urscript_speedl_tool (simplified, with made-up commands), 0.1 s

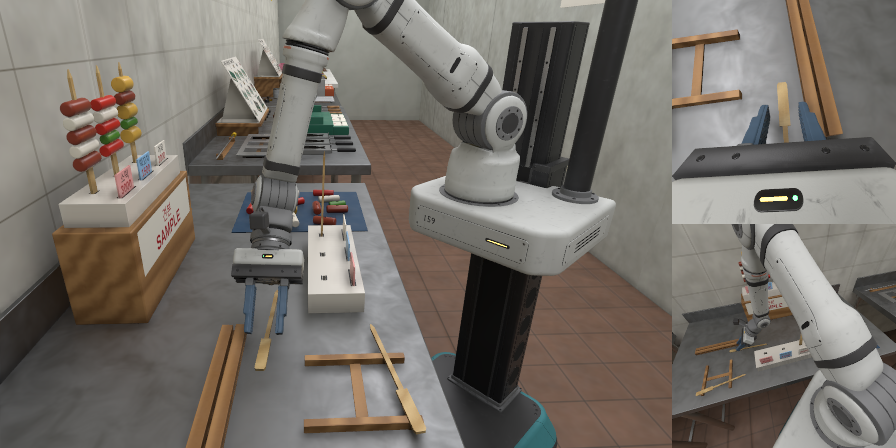R -107 420 571, -1 70 -71, -100 -1 1, 37. Base. Camera 451, 1 39 92, 100 -1 0

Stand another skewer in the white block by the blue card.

speedl(in_tool([-0.008, -0.002, 0.013, 0.02, 0.04, 0.02]), a=5)
rq_move(179)
set_base([0.000, 0.000, 0.00])
